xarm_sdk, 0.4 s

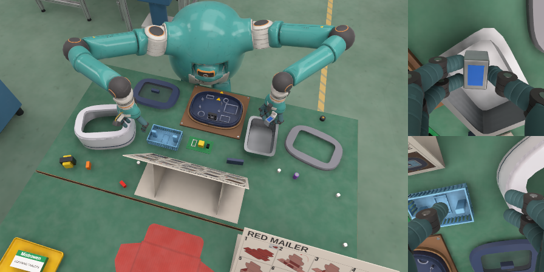R 457 -322 148, -1 1 -100, -48 -88 0, 60, tips 0 -39 146, 12 38 147, -12 38 147. L 431 233 98, 0 1 -100, 80 60 0, 20, tips 0 19 145, 12 -19 146, -12 -19 147. Base. Camera 1096 -100 1100, -52 4 -86, 7 100 0
right.set_servo_cartesian([457.0, -322.5, 148.5, 179.9, 0.8, -28.5])
right.set_gripper_position(407)
right.move_thumb(0.0, -39.1, 145.5)
right.move_index(11.5, 38.3, 146.6)
right.move_middle(-11.5, 38.5, 146.5)
left.set_servo_cartesian([430.9, 233.2, 98.5, 179.8, -0.5, 126.9])
left.set_gripper_position(137)
left.move_thumb(0.0, 18.7, 145.1)
left.move_index(11.5, -18.8, 146.3)
left.move_middle(-11.5, -18.6, 146.7)
base.move(0.0, 0.0, 0.0)

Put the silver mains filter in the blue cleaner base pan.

right.set_servo_cartesian([485.9, -435.6, 132.9, 180.0, 0.3, -49.9])
right.set_gripper_position(411)
right.move_thumb(0.0, -39.3, 145.5)
right.move_index(11.5, 38.9, 146.6)
right.move_middle(-11.5, 38.8, 146.5)
left.set_servo_cartesian([389.6, 128.3, 100.0, 180.4, 0.0, 93.3])
left.set_gripper_position(36)
left.move_thumb(0.0, 0.0, 137.5)
left.move_index(11.5, -4.1, 140.6)
left.move_middle(-11.5, -3.4, 140.9)
